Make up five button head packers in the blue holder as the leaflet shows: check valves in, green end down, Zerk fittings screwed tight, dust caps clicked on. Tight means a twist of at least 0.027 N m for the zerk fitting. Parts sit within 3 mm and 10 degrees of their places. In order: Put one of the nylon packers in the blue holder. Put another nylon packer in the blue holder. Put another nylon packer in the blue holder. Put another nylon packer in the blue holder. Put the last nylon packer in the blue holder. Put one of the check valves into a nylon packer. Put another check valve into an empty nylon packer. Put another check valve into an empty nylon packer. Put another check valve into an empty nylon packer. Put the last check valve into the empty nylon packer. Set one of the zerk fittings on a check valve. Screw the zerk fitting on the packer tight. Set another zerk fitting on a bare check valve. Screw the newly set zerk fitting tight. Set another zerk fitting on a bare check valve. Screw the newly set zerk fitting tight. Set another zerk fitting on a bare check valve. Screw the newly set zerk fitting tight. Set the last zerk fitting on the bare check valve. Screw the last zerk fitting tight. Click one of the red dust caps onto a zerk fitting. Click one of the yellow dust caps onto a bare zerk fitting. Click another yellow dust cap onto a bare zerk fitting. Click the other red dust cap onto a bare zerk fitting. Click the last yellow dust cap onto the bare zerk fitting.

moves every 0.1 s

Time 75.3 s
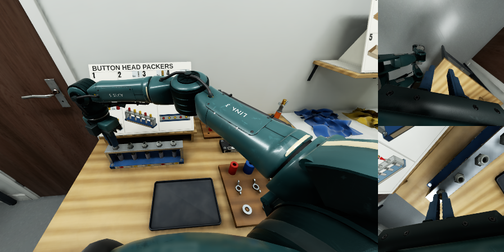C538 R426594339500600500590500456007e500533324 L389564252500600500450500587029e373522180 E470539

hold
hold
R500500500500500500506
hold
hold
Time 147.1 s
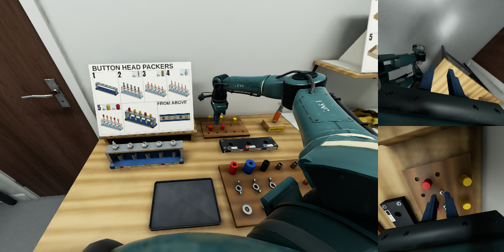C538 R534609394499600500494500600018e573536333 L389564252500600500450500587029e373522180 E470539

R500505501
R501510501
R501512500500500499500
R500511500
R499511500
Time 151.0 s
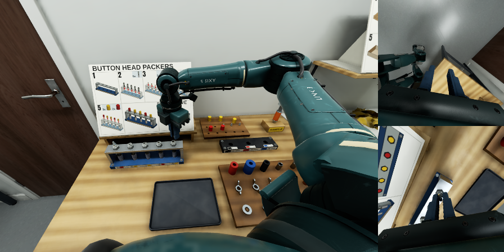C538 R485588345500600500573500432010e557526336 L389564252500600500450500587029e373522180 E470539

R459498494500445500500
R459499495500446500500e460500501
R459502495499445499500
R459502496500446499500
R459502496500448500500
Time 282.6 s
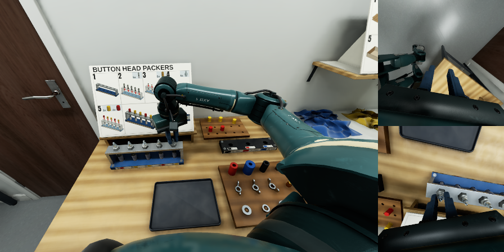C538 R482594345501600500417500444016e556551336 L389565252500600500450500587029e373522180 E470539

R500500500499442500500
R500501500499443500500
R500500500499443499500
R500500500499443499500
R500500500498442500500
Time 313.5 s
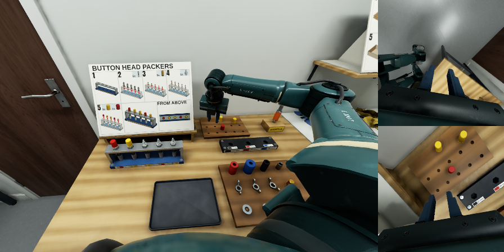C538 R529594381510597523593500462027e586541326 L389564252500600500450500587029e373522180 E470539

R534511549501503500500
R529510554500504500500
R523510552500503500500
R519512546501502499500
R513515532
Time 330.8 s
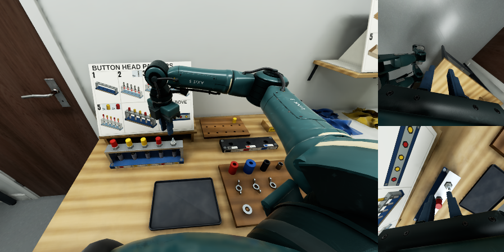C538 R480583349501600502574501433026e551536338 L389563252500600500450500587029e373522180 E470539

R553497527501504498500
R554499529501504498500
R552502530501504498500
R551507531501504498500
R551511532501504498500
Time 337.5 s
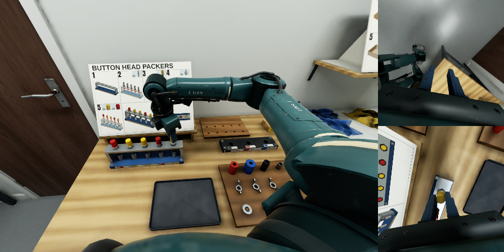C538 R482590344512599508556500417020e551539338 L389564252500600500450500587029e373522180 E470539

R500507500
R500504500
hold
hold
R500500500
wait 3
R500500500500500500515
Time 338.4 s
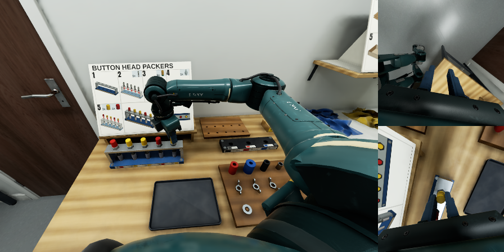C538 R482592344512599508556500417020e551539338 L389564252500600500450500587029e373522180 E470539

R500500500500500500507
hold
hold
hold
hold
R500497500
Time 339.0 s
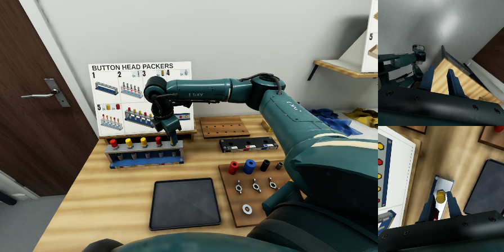C538 R482592344512599508556500417027e551539338 L389564252500600500450500587029e373522180 E470539

R499490500
R499480498
R500468494e499483500
R501461486e501472499
R502464474e502465497
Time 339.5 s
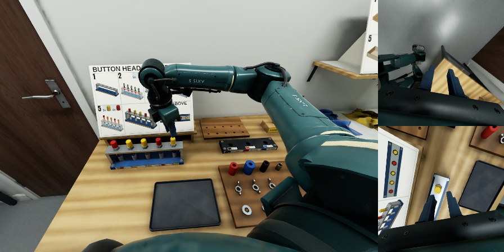C538 R482578340511599508557500418027e551532338 L389565252500600500450500587029e373522180 E470539

R503470466500501500500e502471496
R503474461e499469494
R503477459e498472494
R503478459e495479495
R502481464
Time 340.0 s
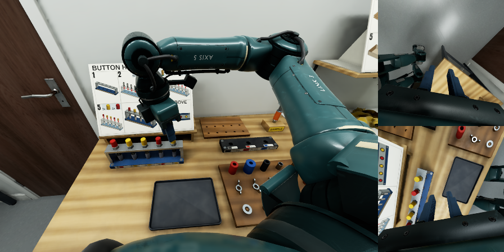C538 R484563318512599508556500417027e550516335 L389563252500600500450500587029e373522180 E470539

R502486473
R502491483e498488496
R501496492
hold
hold
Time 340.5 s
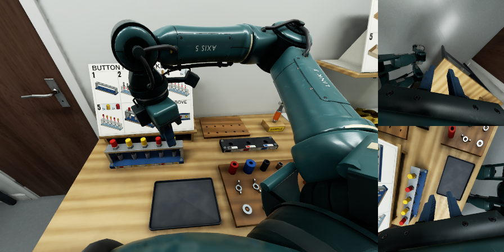C538 R485560312512599508556500417027e549511333 L389563252500600500450500587029e373522180 E470539

hold
hold
hold
hold
hold
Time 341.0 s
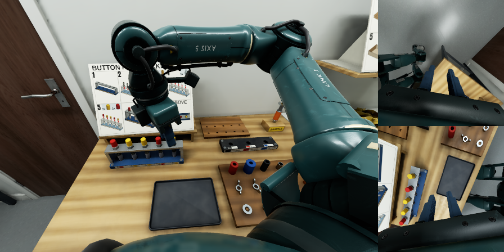C538 R485560312512599508556500417027e549511333 L389563252500600500450500587029e373522180 E470539

hold
hold
hold
hold
hold
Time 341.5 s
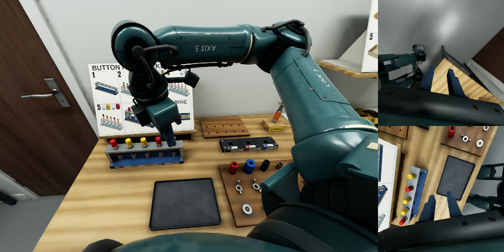C538 R485560312512599508556500417027e549511333 L389563252500600500450500587029e373522180 E470539

done
